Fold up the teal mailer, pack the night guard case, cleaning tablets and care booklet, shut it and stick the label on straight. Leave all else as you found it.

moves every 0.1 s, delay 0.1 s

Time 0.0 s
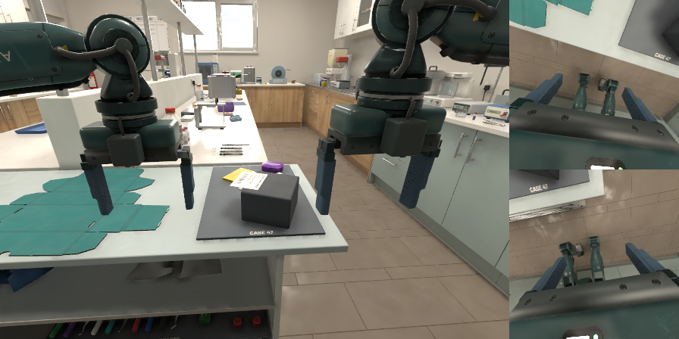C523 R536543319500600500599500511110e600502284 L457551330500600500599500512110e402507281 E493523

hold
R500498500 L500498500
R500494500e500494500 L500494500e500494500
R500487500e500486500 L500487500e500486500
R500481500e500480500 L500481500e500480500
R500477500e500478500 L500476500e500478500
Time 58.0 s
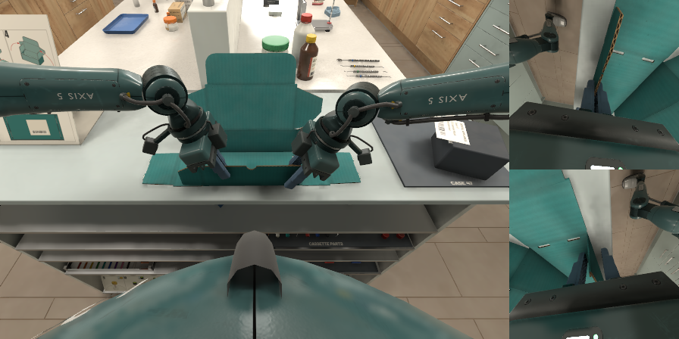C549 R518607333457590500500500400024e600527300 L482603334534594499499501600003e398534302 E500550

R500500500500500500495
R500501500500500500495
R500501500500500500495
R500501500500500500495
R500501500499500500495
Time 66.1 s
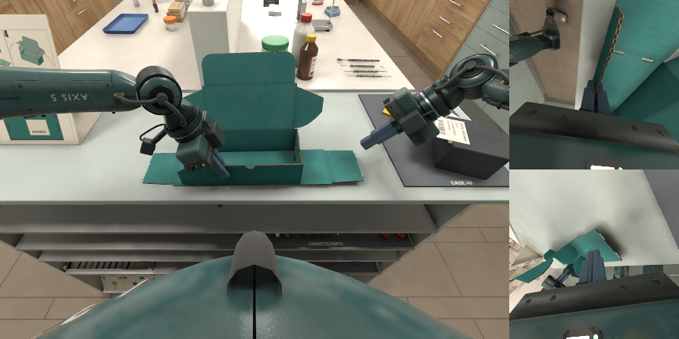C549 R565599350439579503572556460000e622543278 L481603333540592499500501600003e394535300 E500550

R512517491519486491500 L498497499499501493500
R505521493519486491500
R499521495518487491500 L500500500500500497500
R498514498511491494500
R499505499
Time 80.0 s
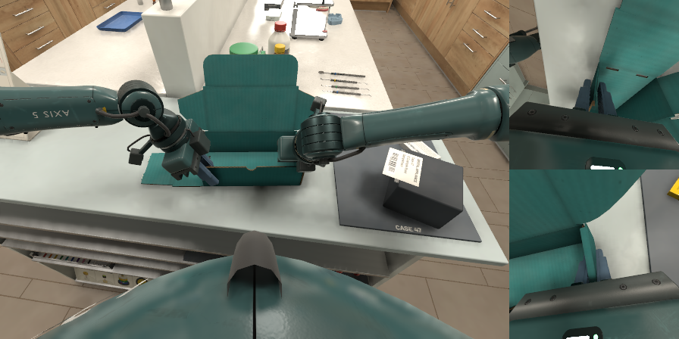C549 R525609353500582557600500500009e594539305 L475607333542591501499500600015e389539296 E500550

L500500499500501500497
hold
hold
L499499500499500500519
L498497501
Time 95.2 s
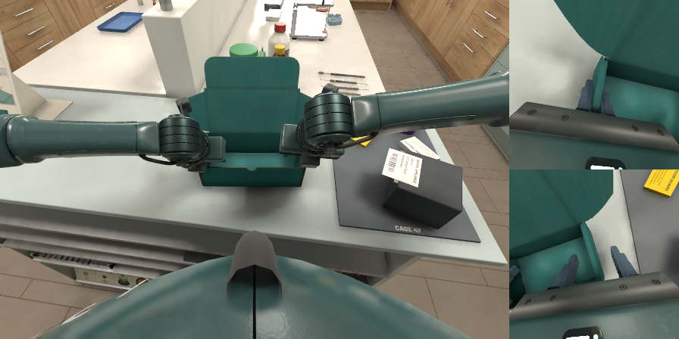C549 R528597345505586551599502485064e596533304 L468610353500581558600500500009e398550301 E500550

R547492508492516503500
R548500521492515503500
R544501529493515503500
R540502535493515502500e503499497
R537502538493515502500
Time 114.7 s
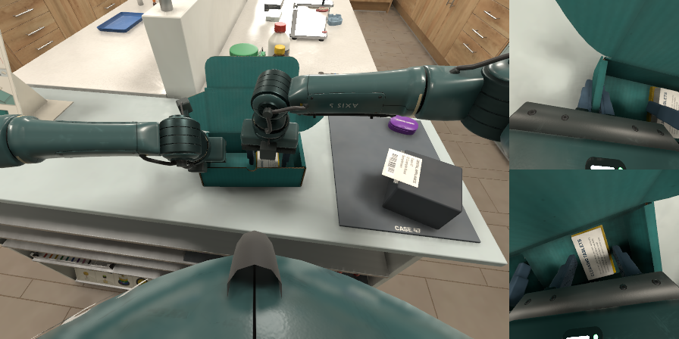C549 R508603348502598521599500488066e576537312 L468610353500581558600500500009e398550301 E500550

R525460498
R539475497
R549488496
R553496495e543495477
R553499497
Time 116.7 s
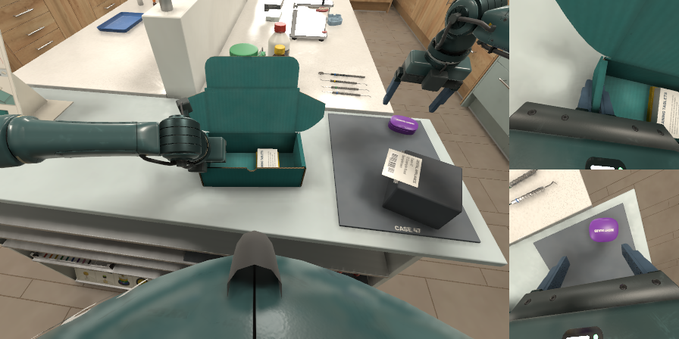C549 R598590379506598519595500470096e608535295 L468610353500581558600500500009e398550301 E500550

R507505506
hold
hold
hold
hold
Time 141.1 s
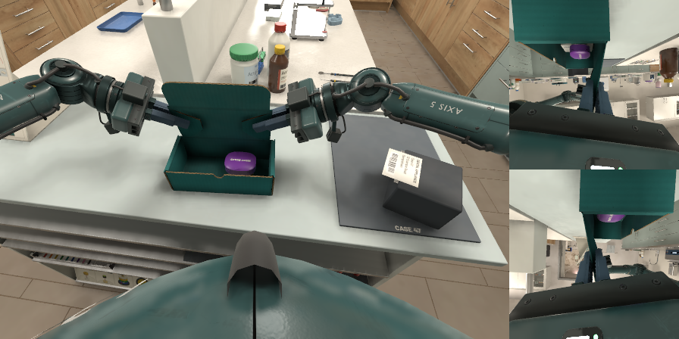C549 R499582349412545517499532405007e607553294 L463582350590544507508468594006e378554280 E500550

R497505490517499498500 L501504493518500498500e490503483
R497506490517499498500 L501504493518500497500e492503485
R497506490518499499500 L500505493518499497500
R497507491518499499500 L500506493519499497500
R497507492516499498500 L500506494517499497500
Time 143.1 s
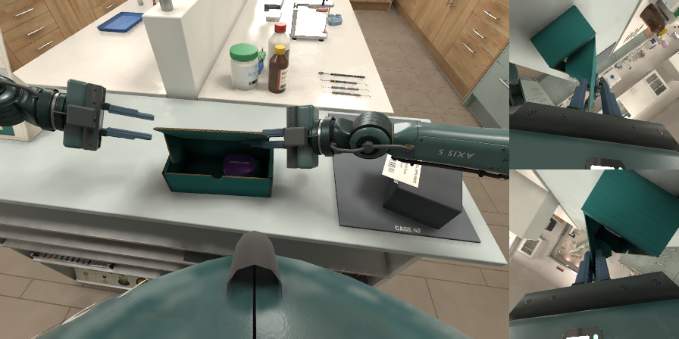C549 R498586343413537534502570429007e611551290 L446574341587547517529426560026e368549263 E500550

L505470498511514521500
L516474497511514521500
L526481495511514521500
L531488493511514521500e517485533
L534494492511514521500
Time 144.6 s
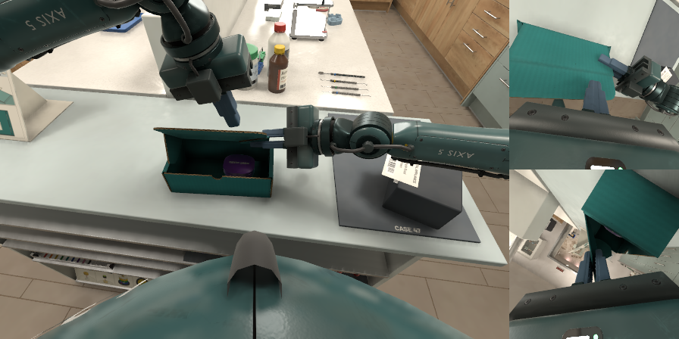C549 R498586343414537534502570429007e611551290 L489567333526595515596475492000e405532306 E500550

hold
hold
hold
L501505491
L501511483
L500516481
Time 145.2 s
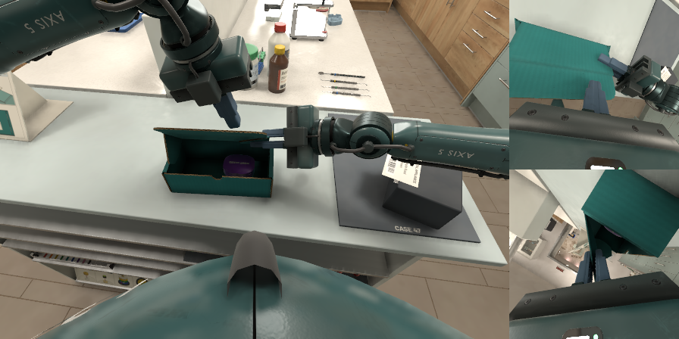C549 R498586343414537534502570429007e611551290 L489567331527595515596474492000e404533306 E500550

L499521484e494507497
L500525488e496509498
L499527492e496510498
L500526497e498511500
L500525501
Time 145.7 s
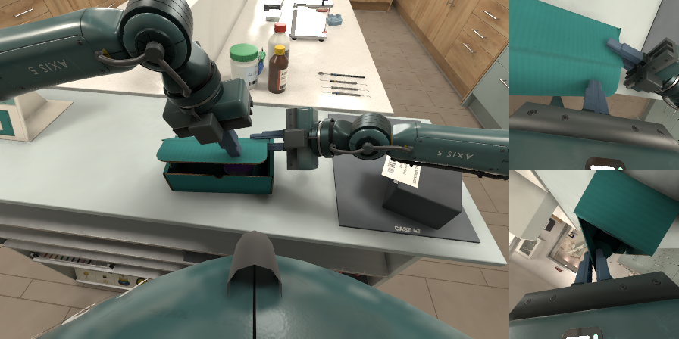C549 R498587343414538534503570429009e611552290 L489577324527595516596474492000e401537305 E500550

L500523505
R500496501500501501495 L500522509
R500498500503501501495 L500522511
R500500498506500501500 L501522512
R499503496509500500500 L501518508
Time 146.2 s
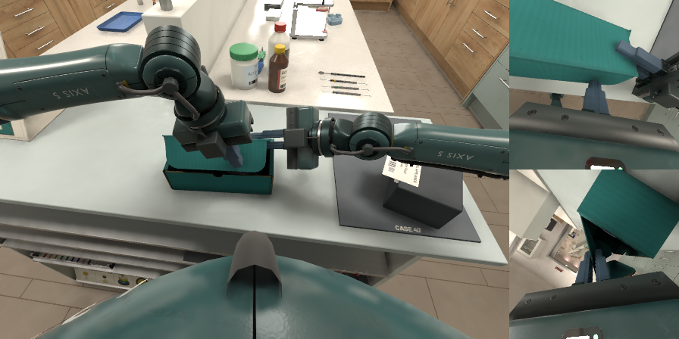C549 R498586343414537535503572431007e611552290 L490587327527595516596474492000e402542305 E500550

R499506494511500500500 L500511505
R500507493512500500500 L500508501
R500508494512500499500 L499506500
R500508494512500499500 L500504498
R499508495510499499500 L500502497
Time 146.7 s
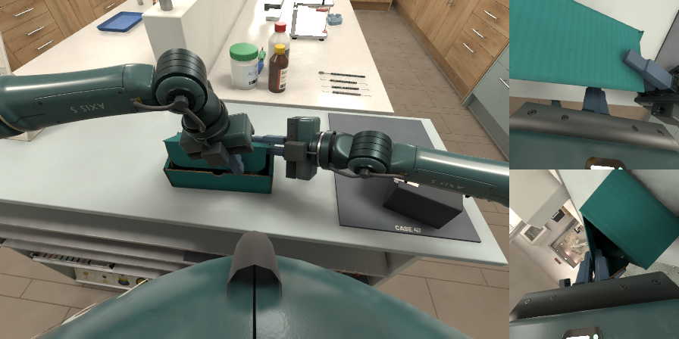C549 R498588342415529543502585448006e611564284 L490593328527595515596474492000e402545305 E500550

R499506496506499499500 L500501498
hold
R500504497500499500500
hold
hold
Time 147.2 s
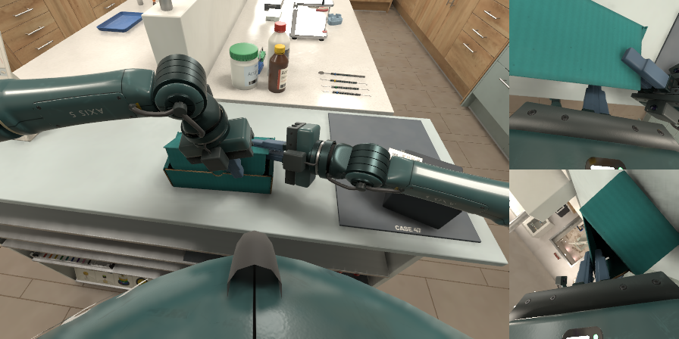C549 R498589341415525546503590457006e611570281 L490594327527595515596474492000e402545304 E500550

L500484501501500502500
L499469500501500505500
R500503498 L498463502501500506500
L495467508500500506500
L490480519500500506500
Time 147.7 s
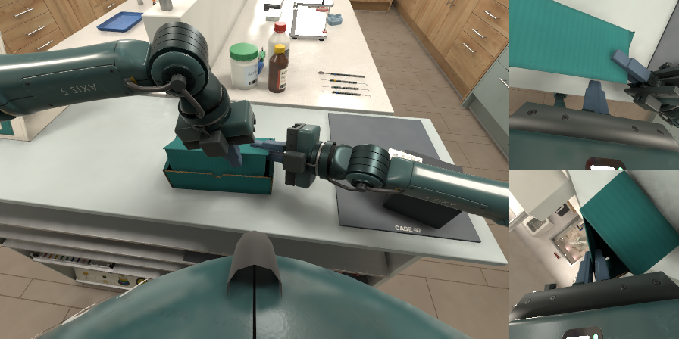C549 R498589341414525545503590457006e611570281 L489582328521597516598480492000e405537306 E500550

L486494527501500506500
L484512525501501506500
R500503499500500499512 L486522518501501505500
R501502498 L491518509500500503500
R503501498
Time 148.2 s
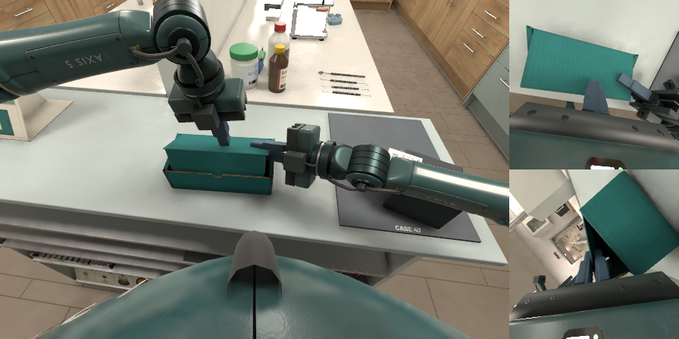C549 R498590340414525545504590456015e611570281 L482584338511598516599490491000e405537307 E500550

R504499498 L499504500
R506498497 L499505499
R516495491
R529492485 L499504499500500501500
R535490482
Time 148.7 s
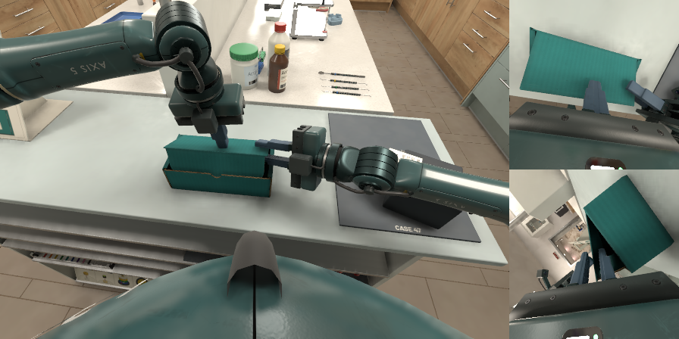C549 R504588337415525545504590457018e618564276 L482585339511598516599490491000e405538307 E500550

R533491483
R520494490 L500505497
L499508495
L499512494
R499501500 L499513494
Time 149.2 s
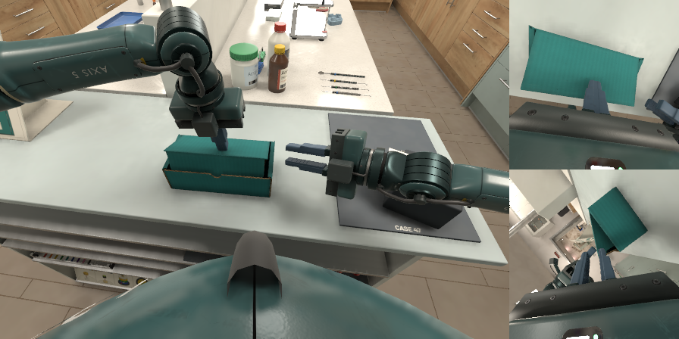C549 R515585332415525546503590457018e624554269 L482587338510598517599491491000e405538306 E500550

L500509496
L500504498
hold
hold
hold
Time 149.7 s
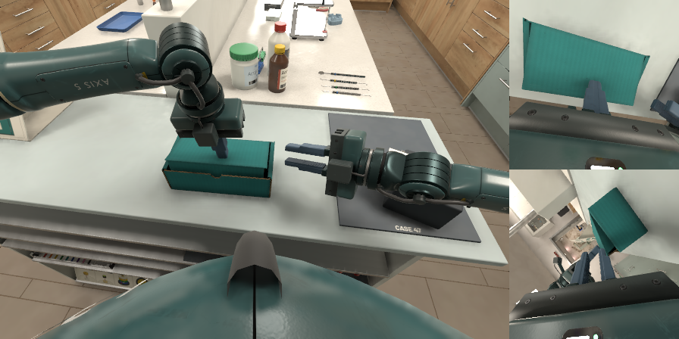C549 R515585332415525545503590456018e624554270 L481590336510598517599491491000e404540306 E500550

hold
R499500499
hold
hold
R500500500
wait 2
L500507499
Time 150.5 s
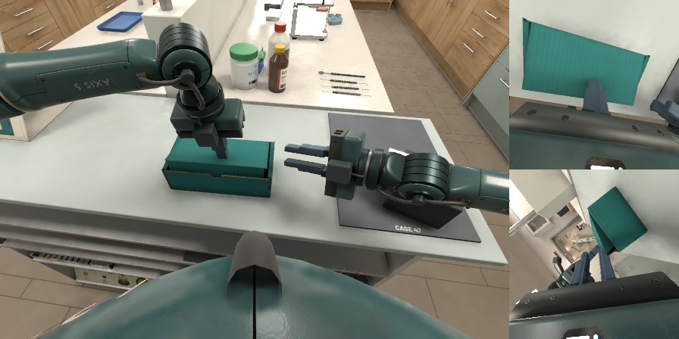C549 R514585331415525545503590457018e624555269 L481590336510598517599491491000e404540306 E500550

L500513498
L500515498
L500512499
L500508500
hold
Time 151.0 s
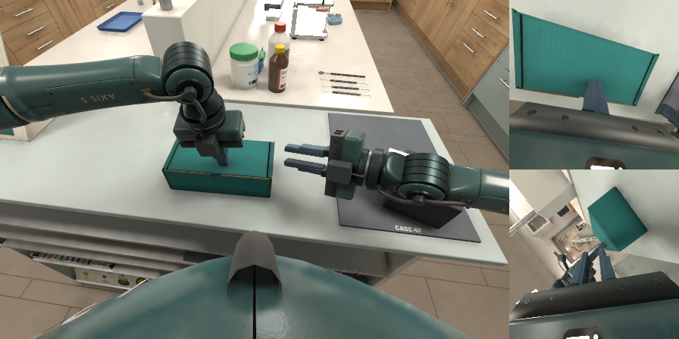C549 R514585331415525545503590456018e624555269 L481596335510598517599491491000e404543306 E500550

hold
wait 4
Re500503498
Re500505497
Re499509496
R501500501e499511495
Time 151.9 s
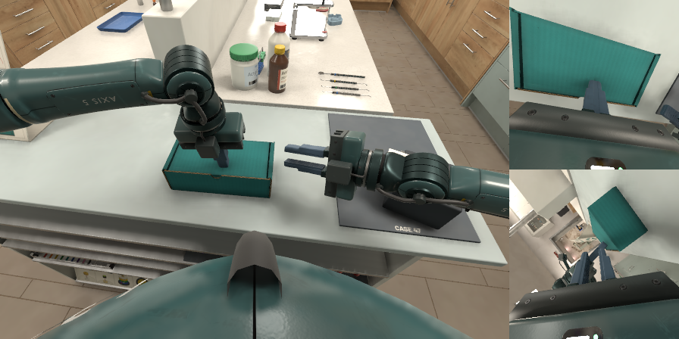C549 R514585331415525545504590456018e624557268 L481596335510598516599491491000e404543306 E500550

Re499512494
Re497516493
Re497518492
Re496519491
Re495520491
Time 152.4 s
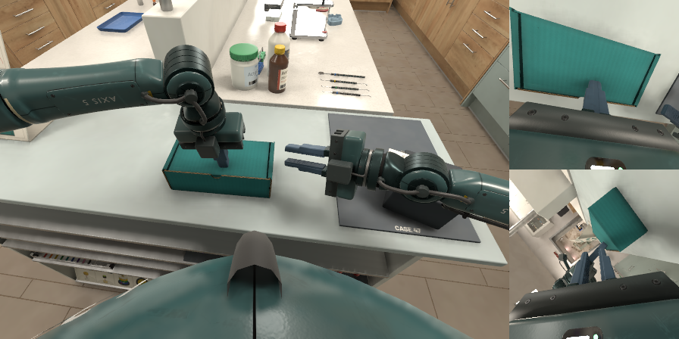C549 R514585331414525545504590456018e623565264 L481596335510598516599491491000e404543306 E500550

Re494521490
R504497501500499498494e497514492 L501494500499501499540
R515486501501494491500e505491498 L503473500497504496540
R526479500502488484496 L508455499495508493540
R537482499503485481500 L520453498494509492537
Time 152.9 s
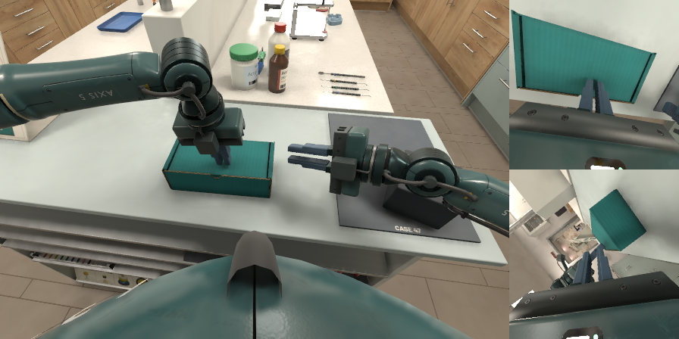C549 R517583331414530542510590457012e622569261 L482592335513598514599489489011e403541306 E500550

R543491499503484481497 L533462498494510492500
R547497499503484481500 L546476498494510492500
R547500499503484481500 L552489497494509492500
R548501499502484480500 L555497496494509492500
R547502499502484480500 L555499496494509492500
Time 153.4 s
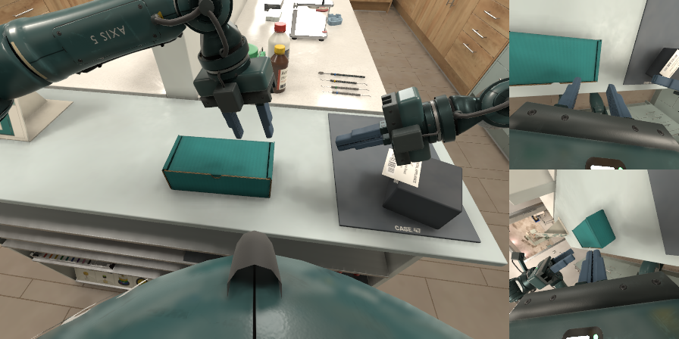C549 R542578331422560518554579472001e627556260 L503575334530595498592471473048e420538312 E500550

R548502499503484480500 L555500497494509491500
R547506499503484480500 L555501497495509491500
R543514499502485480500 L555501497495509491500
R535518500502487482500 L554503497494510492500
R519512500501492489500 L550511497494509492500
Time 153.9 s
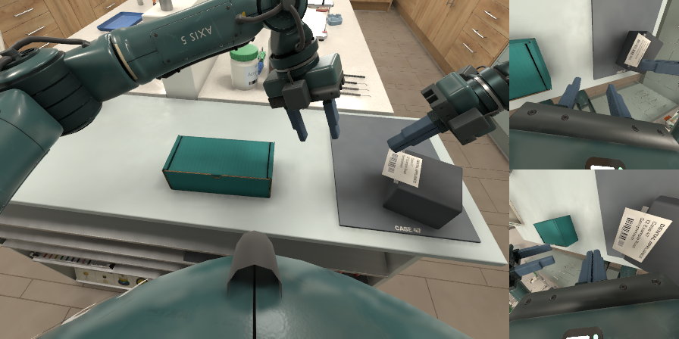C549 R566581330445583502583555496001e627553263 L533575333542589482580454462048e445542315 E500550

L541516497495508493500
R500501500 L522511499498504495500
L506503500500501498500
hold
hold
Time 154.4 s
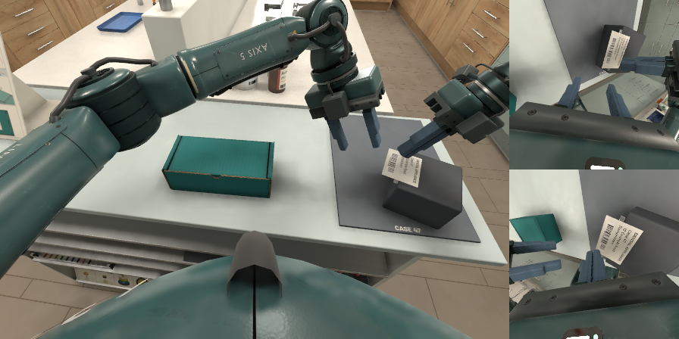C549 R569583330450587499587550500001e627553264 L547580332547584472572445458048e455546314 E500550

B500499500
B499493500
B498485500
B497477500
L502501500 B496473500
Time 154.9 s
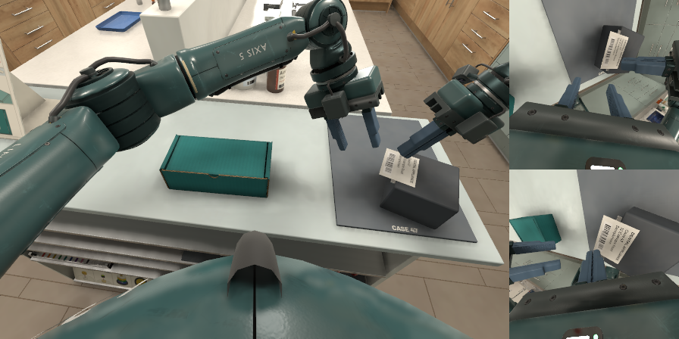C549 R569583330450587500587550500001e629553264 L547580332547584473572445458048e456546313 E500550

B496471500
B496473500
B497479500
B498487500
hold
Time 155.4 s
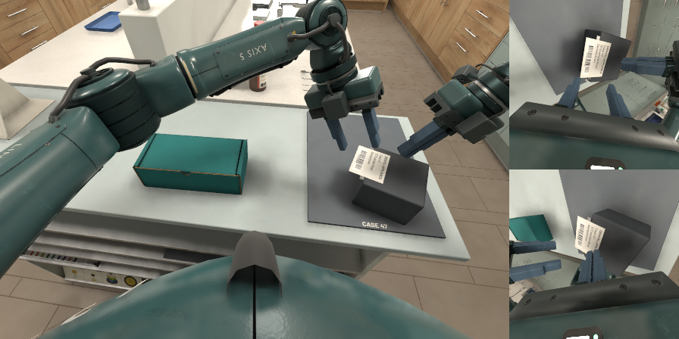C549 R569583330450586500586550500001e627553264 L546580332547584473573446458048e455546314 E500550

hold
hold
hold
hold
hold
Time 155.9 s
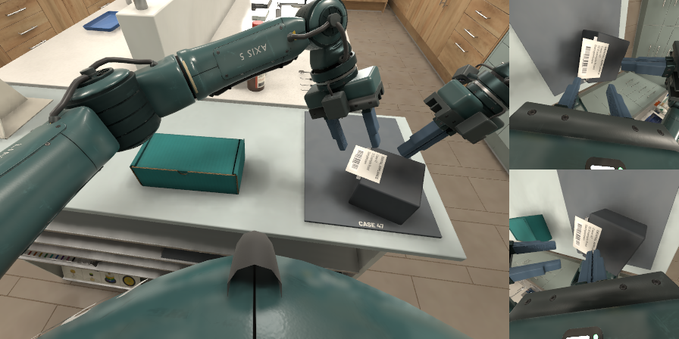C549 R569583330450587500587550500001e627553264 L547580332547584473573446458048e455546314 E500550

hold
R499507501 L500511500
R498515501 L500523500
R497519501 L501529499
R497518501 L503527498
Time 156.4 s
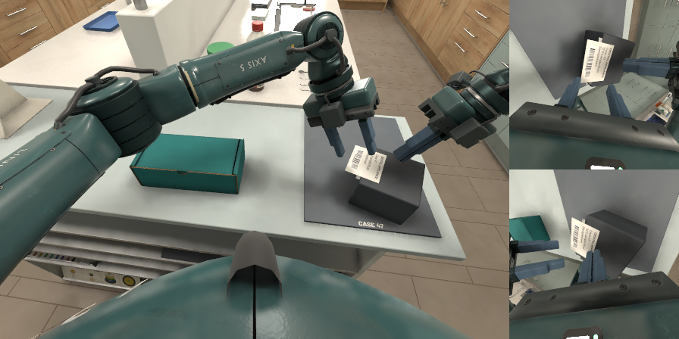C549 R569587330450587499587550500001e627554264 L547586332547584473573446458048e455548313 E500550

R497518502501500500500 L508523495500499500500
R498517502 L512519493
R499511501 L509511495
hold
hold
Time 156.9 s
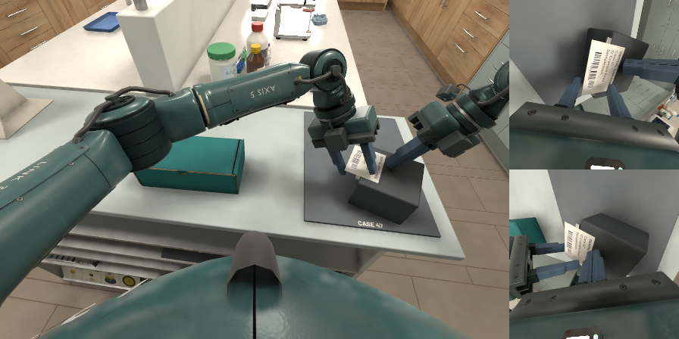C549 R568592331450586501586550500000e627556264 L550596329547584473573446458048e457554312 E500550

hold
hold
hold
L500500502
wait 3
L503496500500500500495
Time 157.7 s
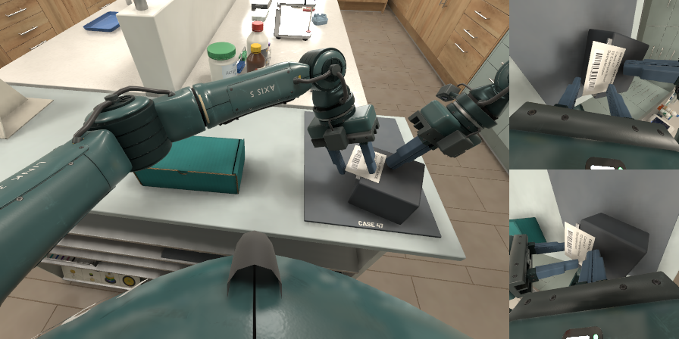C549 R568592331450586501586550500000e627556264 L550595330547584473573446459048e457554312 E500550

L505490499
L506488498
L505489498499500500485
L502495499
R498509500 L499502502500500500481
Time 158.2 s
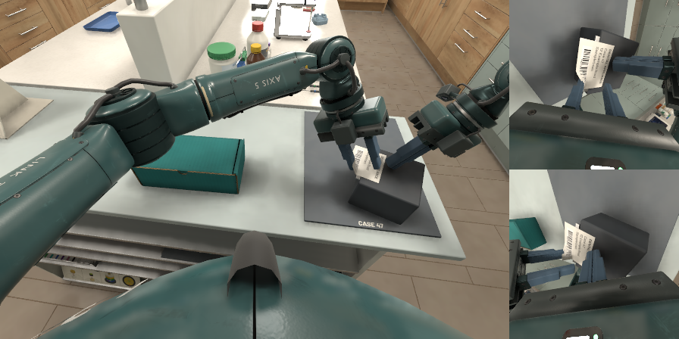C549 R568592331450586501586550500000e626556264 L552590329547584473573445459030e459552312 E500550

R498511500 L497505503
R498514500 L497505503500500500489
R498517500 L497505503
R498519500 L497507503
R498522500 L499508503499500500497
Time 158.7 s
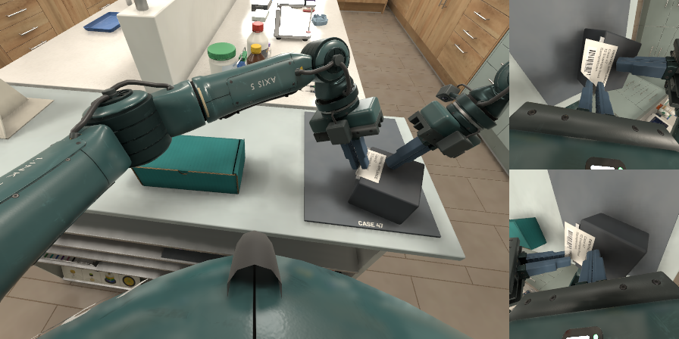C549 R568592331450586501586550501000e627556264 L551591330548584474573445458007e458552313 E500550

R498524500 L499510503
hold
hold
hold
hold
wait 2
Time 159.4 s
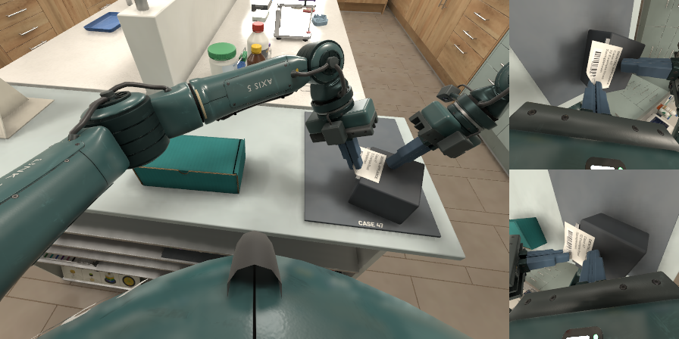C549 R568592332449586501586551501000e627556264 L549593331548584473573445458001e457553313 E500550

L504505500
hold
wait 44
L503502500497500502500
L503500500495500503500
L503499500495501503500
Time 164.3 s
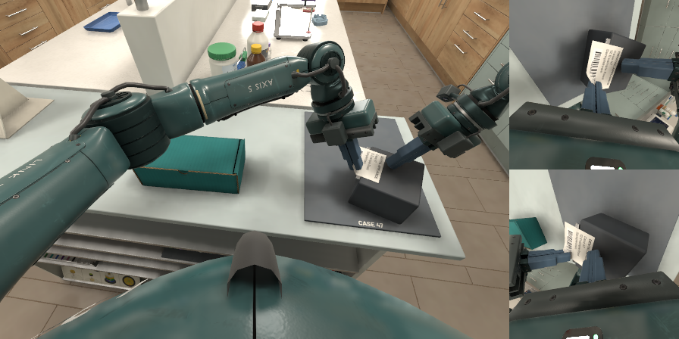C549 R568592332449586501586551501000e627556264 L550593331547584473573446459000e458553313 E500550

L503498500495501502500
L503496500494500502500
L503495500494500502500
L503494500494500502500
L503493500494501502500
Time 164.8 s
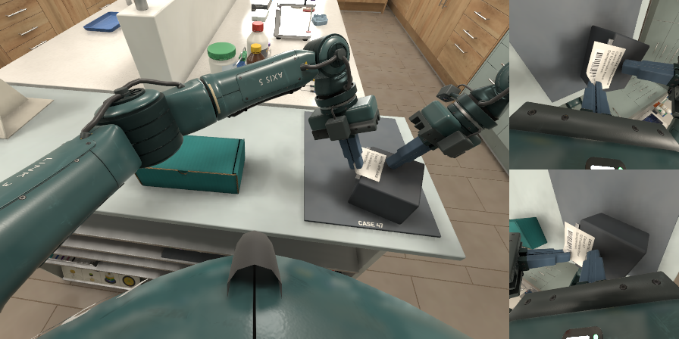C549 R568592331449586501586551500000e627556264 L549592331541584465577447465001e464551312 E500550

L503492500494501502500
L503491500495500501500
L503492500496500500500
hold
hold
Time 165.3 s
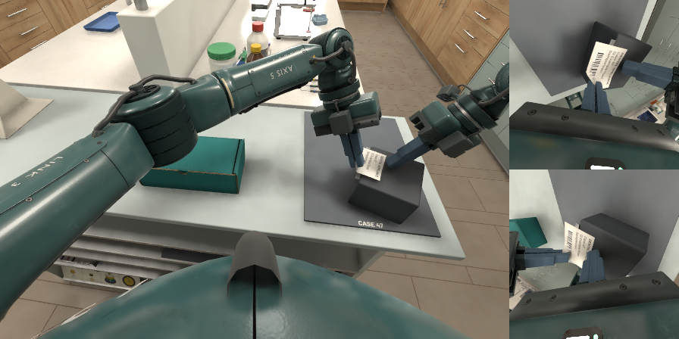C549 R568592331449586501586551500000e627556264 L549591331537583459580449469002e468549310 E500550

hold
hold
L503495500
hold
R498525500 L503495500498501498500
R498526500 L503494500497501499500
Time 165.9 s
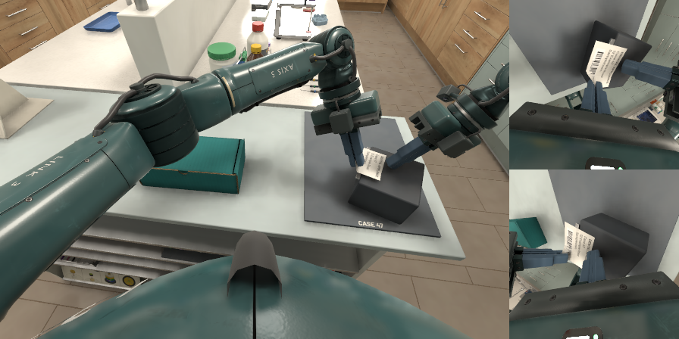C549 R568592331449586501586551500000e627556264 L549591331537583459580448469002e468549310 E500550

L504493500496501500500
R498527500 L504492500496501500500
R498528500 L504492500496501500500
L503492500496501499500
hold
